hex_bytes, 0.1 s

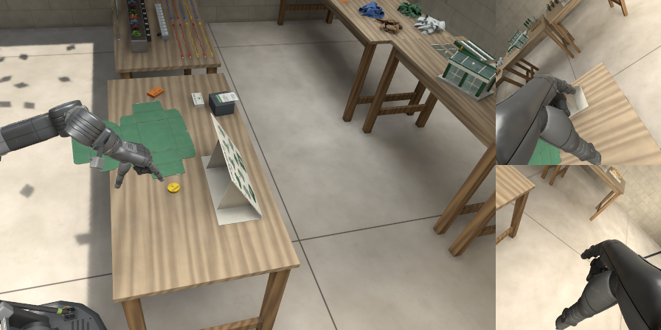R -262 870 258, 0 100 0, 96 0 29, 72, tips 15 -12 123, 15 105 124, 6 43 74, -10 40 66, -21 39 60. L -227 814 746, 0 100 0, -96 0 -29, 72, tips 15 12 123, 15 -105 124, 6 -43 74, -10 -40 66, -21 -39 60. Base. Camera 1324, 6 70 72, 100 -9 0

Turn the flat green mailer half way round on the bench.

80A8007FC8008008003FF8008008008008008008008008008008008008008008007F58008008008008004008008008008008008008008008008008008008008008008009267F8
